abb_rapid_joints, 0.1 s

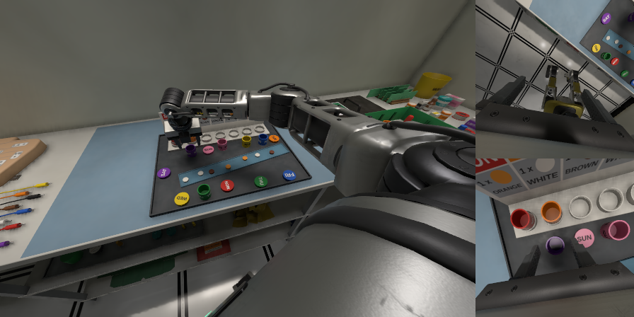R joints 76 29 -82 77 -121 81 -109, 587 -176 66, 32 -13 -94, -37 -93 0, 60. L joints 145 43 -104 113 -44 98 -112, 305 154 373, 0 0 -100, 0 -100 0, 110. Torso joints 406. Base. Head -37 46. Camera 105 -48 460, 56 -42 -72, -60 -80 0
T_ROB_R: MoveAbsJ [75.6,28.9,-81.9,77.3,-121.4,81.3,-109.1], vmax, fine, tool0;
T_ROB_R: g_MoveTo 59.6;
T_ROB_L: MoveAbsJ [144.9,43.0,-103.6,112.6,-44.2,98.4,-111.8], vmax, fine, tool0;
T_ROB_L: g_MoveTo 110.0;
Set_torso [405.6];
Set_base [0.0,0.0,0.0];
Set_head [-36.7,45.8];

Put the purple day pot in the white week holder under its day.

T_ROB_R: MoveAbsJ [75.1,28.8,-82.1,76.9,-121.7,80.6,-109.1], vmax, fine, tool0;
Set_base [-0.2,0.0,0.0];
Set_head [-36.6,45.8];
